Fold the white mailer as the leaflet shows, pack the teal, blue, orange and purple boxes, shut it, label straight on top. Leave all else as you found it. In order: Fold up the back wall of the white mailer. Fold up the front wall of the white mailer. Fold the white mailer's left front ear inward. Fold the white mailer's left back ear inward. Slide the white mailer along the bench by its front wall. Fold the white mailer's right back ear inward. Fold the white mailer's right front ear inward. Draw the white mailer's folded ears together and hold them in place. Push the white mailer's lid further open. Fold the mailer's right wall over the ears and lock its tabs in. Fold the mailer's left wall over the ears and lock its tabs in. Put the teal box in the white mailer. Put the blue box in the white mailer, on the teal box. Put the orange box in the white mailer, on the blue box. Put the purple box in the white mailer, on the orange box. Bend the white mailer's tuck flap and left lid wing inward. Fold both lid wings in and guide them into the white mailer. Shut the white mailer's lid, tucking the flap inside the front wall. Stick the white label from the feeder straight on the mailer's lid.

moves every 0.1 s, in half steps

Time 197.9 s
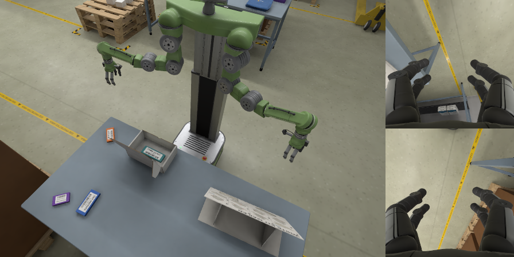C553 R358760555500600500480500402090t518447646i518552647m482552646r482447647e432710540 L644752397510599488572501570080t519548647i518452647m482452647r482548647e586711457

L494568592530486527500
L495542558519492516500
L498514520507498507500
hold
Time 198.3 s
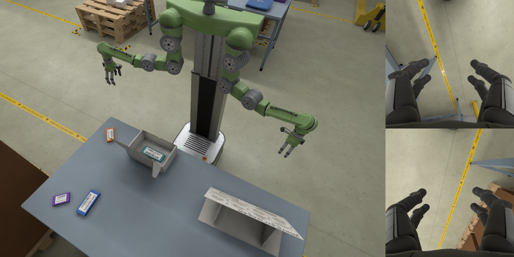C553 R358760555500600500480500402090t518447646i518552647m482552646r482447647e432710540 L643760408500600500568500573080t519548647i518452647m482452647r482548647e588711460

hold
hold
hold
L502498500
hold
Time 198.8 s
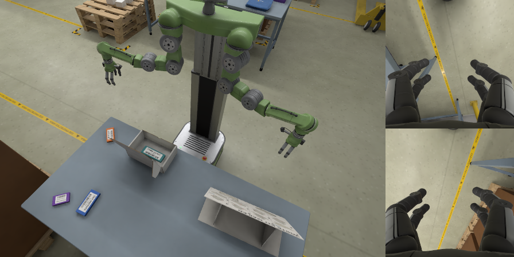C553 R358760555500600500480500402090t518447646i518552647m482552646r482447647e432710540 L643760408500600500568500573080t519548647i518452647m482452647r482548647e588711459

L500498500
hold
hold
hold
B502498502
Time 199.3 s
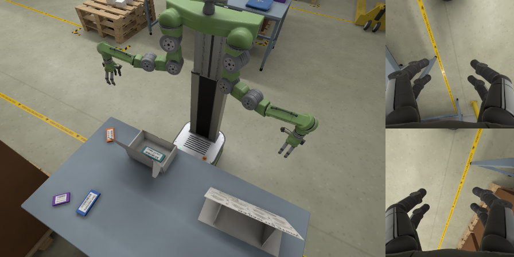C553 R358760555500600500480500402090t518447646i518552647m482552646r482447647e432710540 L643760407500600500568500573080t519548647i518452647m482452647r482548647e588710459

B506493508
B513485516
B520477524
B526471531
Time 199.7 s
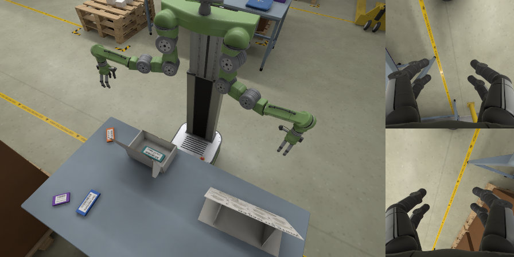C553 R348759544500600500485500401090t518447646i518552647m482552646r482447647e424710534 L641760412499600500564501577080t519548647i518452647m482452647r482548647e583710460

B532465538
B537460544
B541456549
B544453553
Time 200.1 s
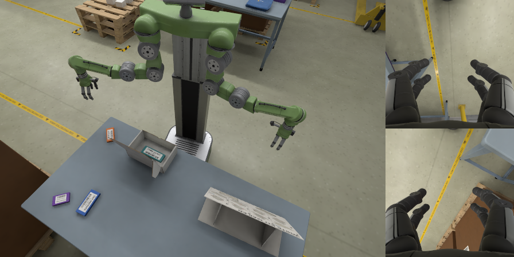C553 R324760512500600500499500400090t518447646i518552647m482552646r482447647e402710514 L632760422500600500553500585080t519548647i518452647m482452647r482548647e569710462

R500500498 B546451555
B547451555
B546451554
B543453551
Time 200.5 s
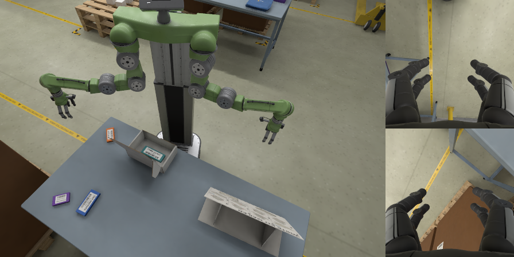C553 R300760469500600501516500401090t518447646i518552647m482552646r482447647e378710485 L619759432500600500538500593080t519548647i518452647m482452647r482548647e552710461

B541456548
B537461544
B531466538
B526472531
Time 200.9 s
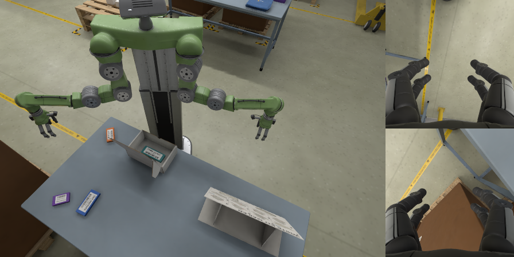C553 R288760435500600501528501404090t518447646i518552647m482552646r482447647e362710459 L609759438500600500526500597080t519548647i518452647m482452647r482548647e538711458

B520478524
B512486516
B505493507
hold
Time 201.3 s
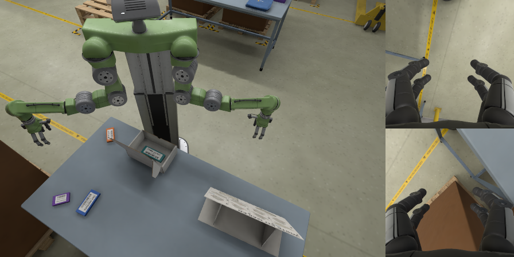C553 R285760424500600501532501405090t518447646i518552647m482552646r482447647e357710448 L605759440500600500522500598080t519548647i518452647m482452647r482548647e532711457

hold
hold
hold
hold
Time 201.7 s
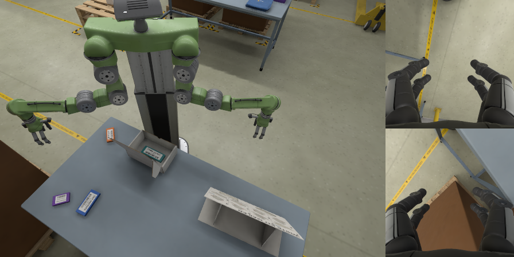C553 R286760425500600500532500405090t518447646i518552647m482552646r482447647e357710448 L606760440500600500522500598080t519548647i518452647m482452647r482548647e532711457

hold
hold
hold
R516504451500488500500
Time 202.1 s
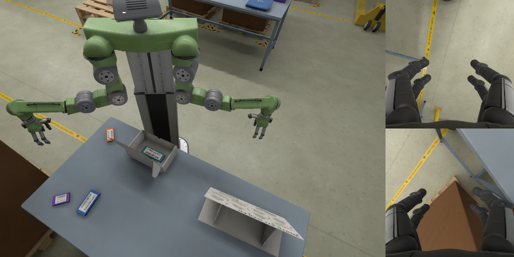C553 R286760423500600501532500405090t518447646i518552647m482552646r482447647e357710448 L606760440500600500522500598080t519548647i518452647m482452647r482548647e532711457

R533512399500478500500
R543514377500474500500
R549514380500474500500
R555514384498472500500
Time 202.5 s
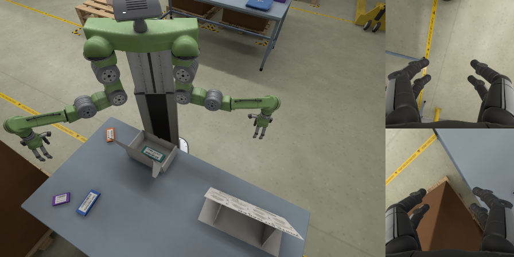C553 R295763397500600501550501414090t518447646i518552647m482552646r482447647e359710439 L606760440500600500522500598080t519548647i518452647m482452647r482548647e532711457

R562514391498472500500
R568512396498474500500
R575512400498474500500
R581514403498474500500
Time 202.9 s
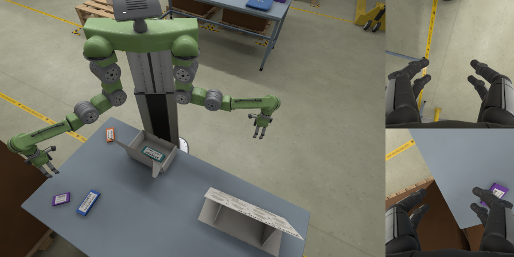C553 R311766374499600501567501426090t518447646i518552647m482552646r482447647e363710430 L606760440500600500522500598080t519548647i518452647m482452647r482548647e532711457

R585514407498474500500
R590512412498476498500
R596512418498476498500
R599512425498474500500
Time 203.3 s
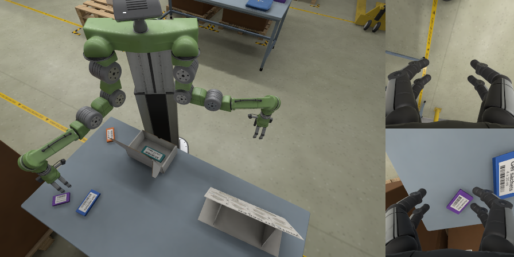C553 R331769355500600501580501440090t518447646i518552647m482552646r482447647e369710421 L606760440500600500522500598080t519548647i518452647m482452647r482548647e532711457

R605512431498474500500
R608512437498476498500e539510471 Le500498500
R612512442498476498500
R613512448498476498500
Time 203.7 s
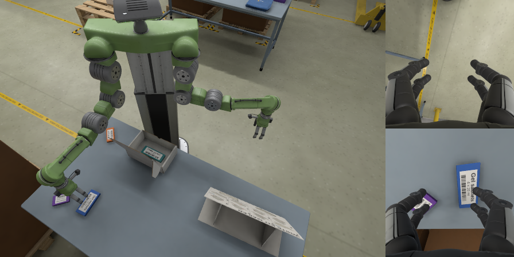C553 R355772340500600501590501456090t518447646i518552647m482552646r482447647e378712414 L606760440500600500522500598080t519548647i518452647m482452647r482548647e532710457

R608510455498476498500
R567506474
R521502492498496500500
hold
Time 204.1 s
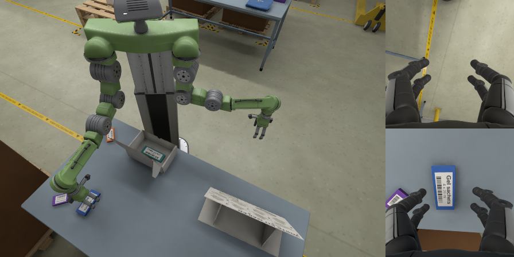C553 R367773335499600500593501464090t518447646i518552647m482552646r482447647e384712411 L606760440500600500522500598080t519548647i518452647m482452647r482548647e532710457

R496498504
R496502504
R490520505
R483538507500502498500
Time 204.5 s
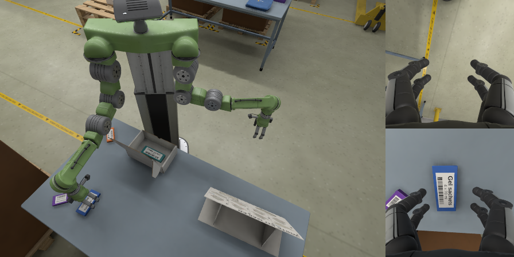C553 R366776336500600500593500463090t518447646i518552647m482552646r482447647e383712411 L606760440500600500522500598080t519548647i518452647m482452647r482548647e532710457

R485544507
R490542505500502500500
R494538503
R496532502
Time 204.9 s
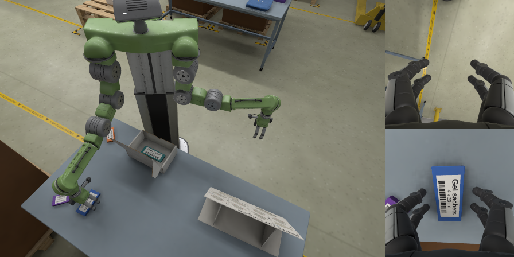C553 R364786336500600501593500462090t518447646i518552647m482552646r482447647e382716411 L606760440500600500522500598080t519548647i518452647m482452647r482548647e532710457

R500518502
R500506502
hold
hold
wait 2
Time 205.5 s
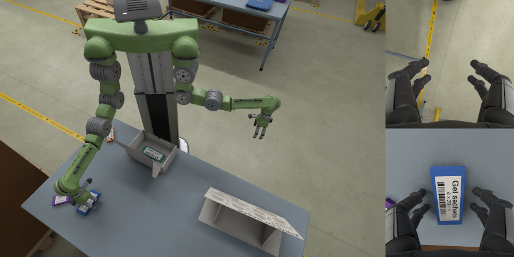C553 R364787336500600500593500462090t518447646i518552647m482552646r482447647e382717411 L606760440500600500522500598080t519548647i518452647m482452647r482548647e532710457

R498500502
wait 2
Rt500509500i500495500m500494500r500504500
hold
Rt500507500i500495500r500504500
Rt500501500i500495500m500494500r500505500
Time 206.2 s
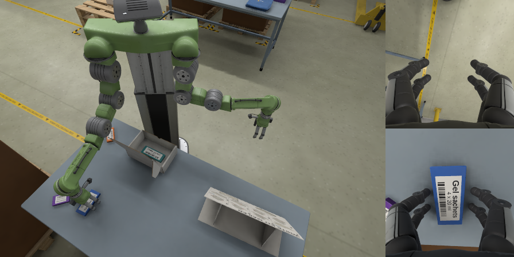C553 R364787336500600500593500462077t518455646i518548647m482547646r482450647e382717411 L606760440500600500522500598080t519548647i518452647m482452647r482548647e532710457

Rt500499500i500495500m500494500r500505500
Ri500495500r500505500
Rt500501500i500495500m500495500r500505500
R498500502t500503500i500495500m500495500r500505500
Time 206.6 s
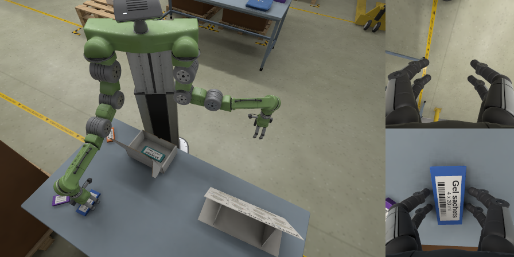C553 R364787336500600500593500462072t518455646i518543646m482541646r482455647e382717411 L606760440500600500522500598080t519548647i518452647m482452647r482548647e532710457

Rt500504500i500495500m500495500r500505500
Rt500505500i500495500m500495500r500505500
Rt500505500i500495500m500495500r500505500
Rt500505500i500495500m500495500r500505500
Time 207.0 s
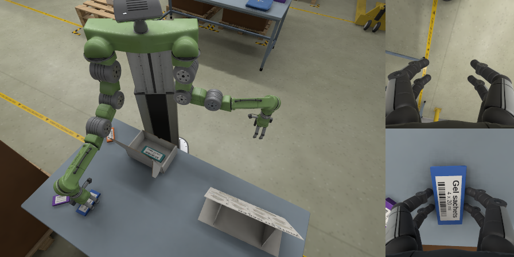C553 R364787336500600500593500462063t518460646i518538646m482536646r482459646e382717411 L606760440500600500522500598080t519548647i518452647m482452647r482548647e532710457

Rt500505500i500495500m500495500r500505500
Rt500505500i500495500m500495500r500505500
Rt501500500i500495500m500501500r500505500
Rt500501500i500499500m500498500r500502500
Rt500507499i500490498m500489498r500510499
Rt500514497i500481495m500479495r500519496
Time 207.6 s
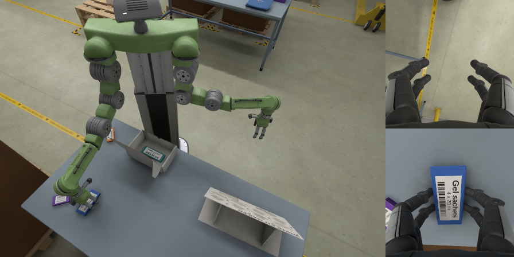C553 R364787336500600500593500462055t518463647i518534647m482534647r482463647e382717411 L606760440500600500522500598080t519548647i518452647m482452647r482548647e532710457

Rt500518496i500475493m500475493r500525494
Ri500477494
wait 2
R500468502498500500500
R504434502
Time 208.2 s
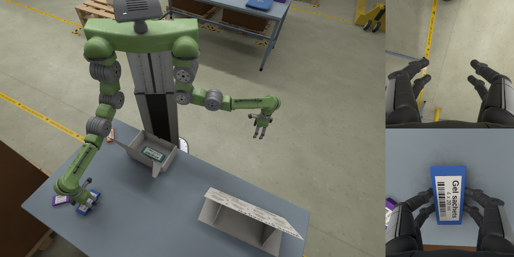C553 R364785337500600500593500462053t519464646i518533646m482532646r482464646e382716412 L606760440500600500522500598080t519548647i518452647m482452647r482548647e532710457

R510410505492498503500
R519400510488494505500
R531392513481492506500
R537388515475490510500
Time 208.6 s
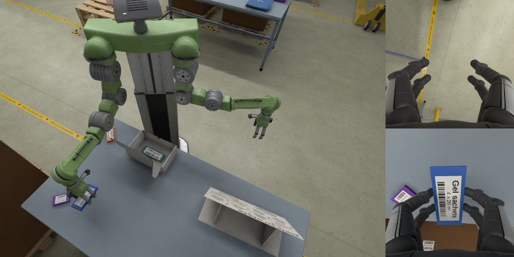C553 R368764338496599490594500466053t518464646i518533646m482532646r482464646e386713419 L606760440500600500522500598080t519548647i518452647m482452647r482548647e532710457

R540386520473488510500
R542386522473488510500
R540386522473488508500
R538386521473488506500
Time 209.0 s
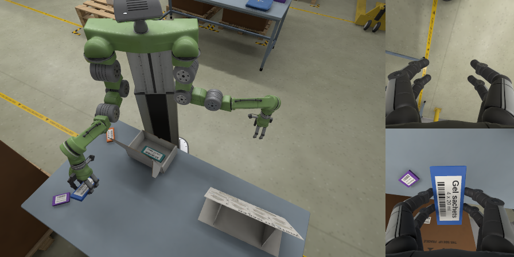C553 R377740341491594468597501474053t518464646i518533646m482532646r482464646e391711431 L606760440500600500522500598080t519548647i518452647m482452647r482548647e532710457

R536384523473488506500
R534384525473490506500
R532384527473490506500
R532384527475490506500
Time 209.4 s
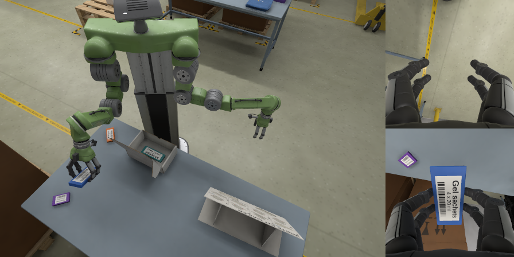C553 R384718345490587451598501481053t518464646i518533646m482532646r482464646e394710438 L606760440500600500522500598080t519548647i518452647m482452647r482548647e532710457

R532388525474490504500
R532392521472488501500
R539408508468488497500
R549422492462486495500
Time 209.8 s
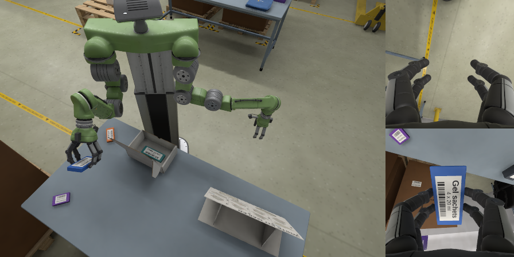C553 R394692349493572431599499490053t518464646i518533646m482532646r482464646e395710437 L606760440500600500522500598080t519548647i518452647m482452647r482548647e532710457

R556438477457484490500
R565448468453482486500
R569452470449482485500
R562452475451482486500
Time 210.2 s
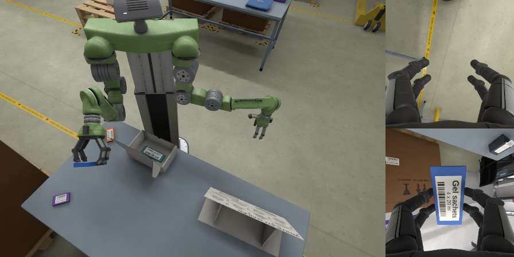C553 R408680342508545411599490504052t518464646i518533646m482532646r482464646e398718435 L606760440500600500522500598080t519548647i518452647m482452647r482548647e532710457

R537468489467488489500
hold
hold
hold
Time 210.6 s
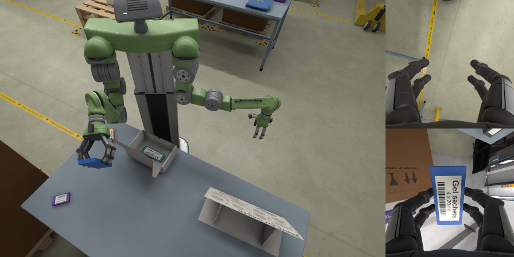C553 R413675340515531406598486511052t518464646i518533646m482532646r482464646e398722436 L606760440500600500522500598080t519548647i518452647m482452647r482548647e532710457

Re506518458
hold
B497502497
R498498502 B489510487
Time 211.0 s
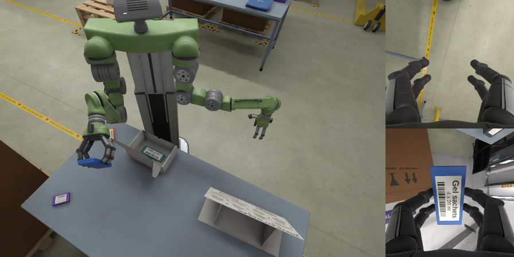C553 R413676340514532406599486510052t518464646i518533646m482532646r482464646e398723437 L606760439500600500523500597080t519548647i518452647m482452647r482548647e532710457

B478520473
B468529461
B461535453
B458538449
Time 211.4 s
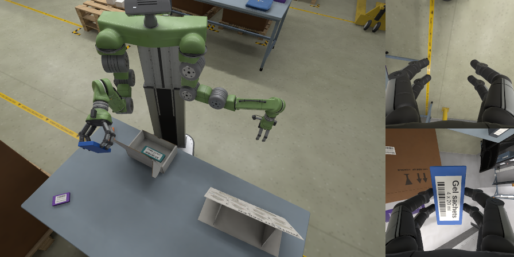C553 R408675361503531405599486498052t518464646i518533646m482532646r482464646e405722455 L612759435500600500534500594080t519548647i518452647m482452647r482548647e540710461

B459538449
B464533455
B472526465
B482516477
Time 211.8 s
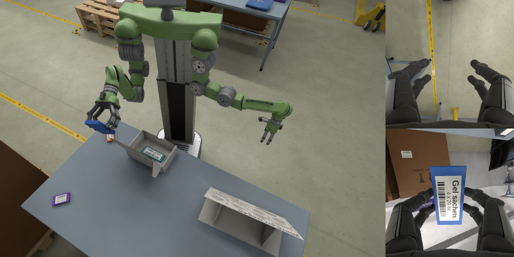C553 R408675381490531405598486486052t518464646i518533646m482532646r482464646e415722476 L619760430499600500546501589080t519548647i518452647m482452647r482548647e550710464

hold
hold
hold
hold
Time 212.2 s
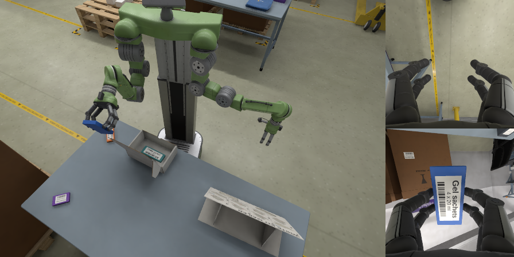C553 R405676381490532406598486485052t518464646i518533646m482532646r482464646e416723479 L617759428500600500547500588080t519548647i518452647m482452647r482548647e551710464

hold
hold
hold
hold
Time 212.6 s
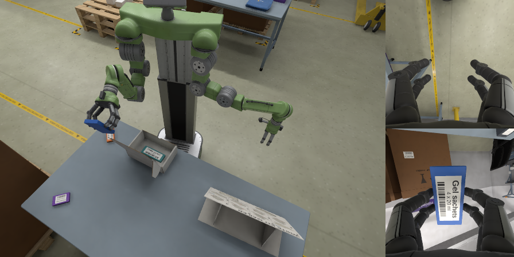C553 R407675382490531406598486485052t518464646i518533646m482532646r482464646e416722479 L618760429499600500546500589080t519548647i518452647m482452647r482548647e551710464

hold
hold
R526524524515488513500
R558546547530476529500
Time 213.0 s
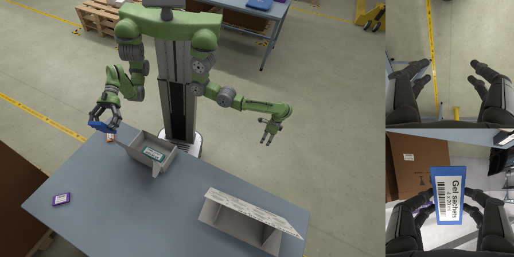C553 R410679384493538408599494490052t518464646i518533646m482532646r482464646e417722480 L618760428500600500547500588080t519548647i518452647m482452647r482548647e551710464

R567552560533470535500
R563550564533470535500
R554550565533468535500
R546550566533466533500
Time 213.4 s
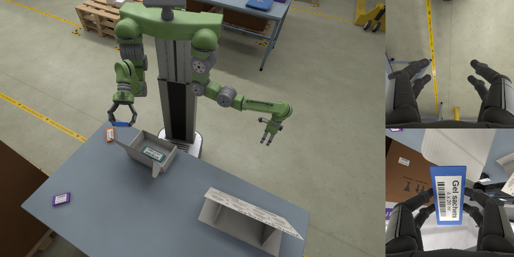C553 R422690396499556417598517511052t518464646i518533646m482532646r482464646e420721487 L618760428500600500547500589080t519548647i518452647m482452647r482548647e551710464

R538552564533466531500
R535556559534468529500e504490526
R530568545534468527500e503500514
R528582529534470523500
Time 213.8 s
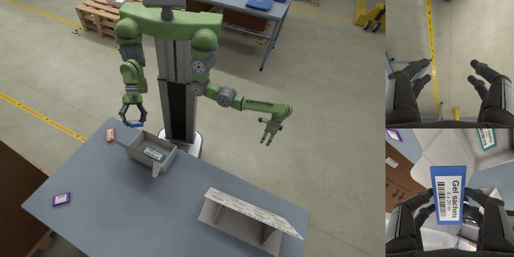C553 R430703409503574433586532539052t518464646i518533646m482532646r482464646e421720493 L618760428500600500547500589080t519548647i518452647m482452647r482548647e551710464

R523600510536472519500
R520612500539474518500
R522616500539474516500
R522614502539472514500
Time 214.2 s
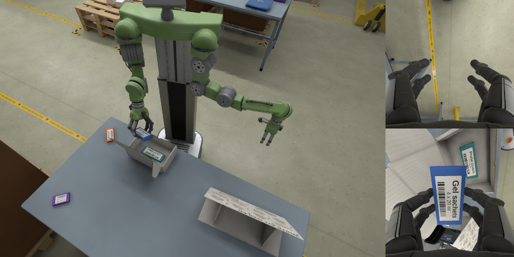C553 R436731410503592461569527567052t518464646i518533646m482532646r482464646e421721494 L618760428500600500547500589080t519548647i518452647m482452647r482548647e551710464

R522610504541470512500
R524608506543468510500
R523602508543468508500
R521592508539470508500
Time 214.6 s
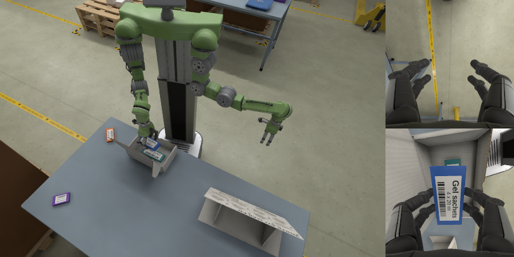C553 R442754412501600493549505587052t518464646i518533646m482532646r482464646e423720487 L618760428500600500547500589080t519548647i518452647m482452647r482548647e551710464

R513554507524480504500
R503516506
hold
R498498504
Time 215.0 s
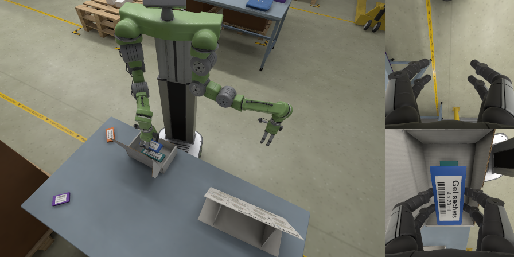C553 R443759413500600500544500590052t518464646i518533646m482532646r482464646e424720484 L618760428500600500547500589080t519548647i518452647m482452647r482548647e551710464

hold
R498502500e500494502
R496524500500502500500e498502504
R494550501e497516508
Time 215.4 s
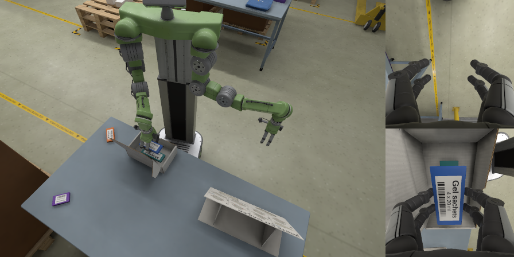C553 R443761412500600500545500589052t518464646i518533646m482532646r482464646e424720484 L618760428500600500547500589080t519548647i518452647m482452647r482548647e551710464

R494564501i501477495m501476494r501524495
R496566502i501477495m501476494r501524495
R498568502i501477495m501476494r501524495
R498566502i501477494m501476493r501524494
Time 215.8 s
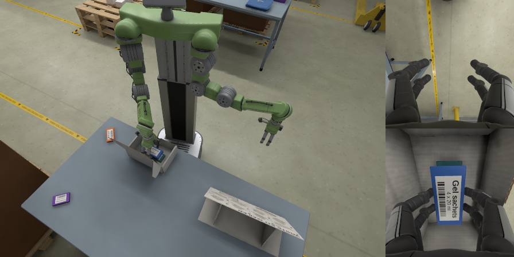C553 R442778412500600501545499589052t518464646i518533646m482532646r482464646e424727485 L618760428500600500547500589080t519548647i518452647m482452647r482548647e551710464

R500540502i501477494m501476493r501524494
Ri501477494m501476493r501524494
Ri501477494m501476493r501524494
R498498502i501477494m501476493r501524494
R498500502i501477494m501476493r501524494
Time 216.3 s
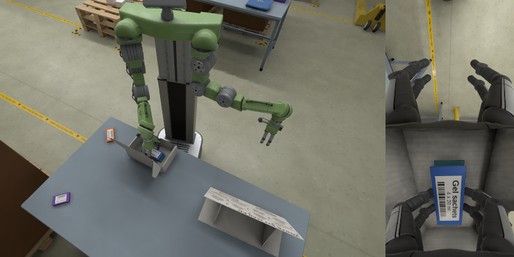C553 R442782412500600500545500589052t518464646i518533646m482532646r482464646e423729486 L618760428500600500547500589080t519548647i518452647m482452647r482548647e551710464

R498504502i501477494m501476493r501524494
R500506502i501477494m501476493r501524494
R500508502i501477494m501476493r501524494
R498508502i501477494m501476493r501524494
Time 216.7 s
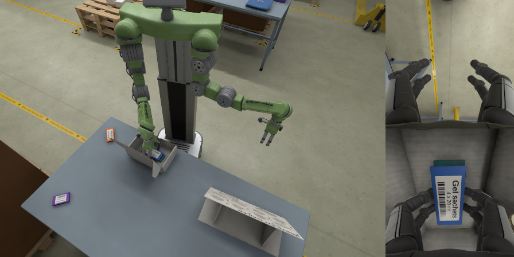C553 R442783412500600500545500589052t518464646i518533646m482532646r482464646e423730486 L618760428500600500547500589080t519548647i518452647m482452647r482548647e551710464

R498498502i501477494m501476493r501524494
Ri501477494m501476494r501523495
Ri501477494m501476494r501524495
Ri501477494m501476493r501524494
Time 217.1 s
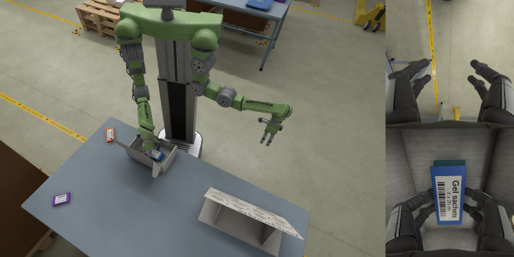C553 R442783412500600500545500589052t518465646i518533646m482532646r482464646e423730486 L618760428500600500547500589080t519548647i518452647m482452647r482548647e551710464

Ri502477494m501476493r502524494
Ri502477494m502476493r502524494
Rt500515497i501479495m501478495r501521496
Rt500507499i501490499m501490499r501510499
Rt500499500i500500501m500500501r500500501
Ri500501500m500501500r500499500
Rt500498500i500501500m500501500r500499500
Rt500498500i500502499m500502499r500498499
Rt500496500i500503500m500503500r500497500
